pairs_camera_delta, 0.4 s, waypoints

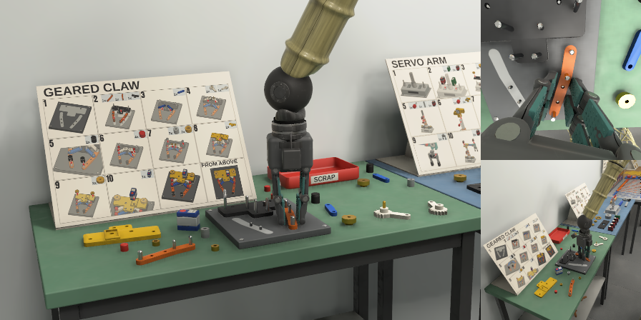R 94 97 1239, 4 97 24, 100 -4 0, 24. Base. Camera 1188, -4 -97 -24

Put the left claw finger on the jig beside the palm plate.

position x=-16 y=-38 z=-18 rotation rx=+0.1 ry=+3.8 rz=+1.0 grip=+6 | base forward=+0 left=+0 turn_left=+0.0
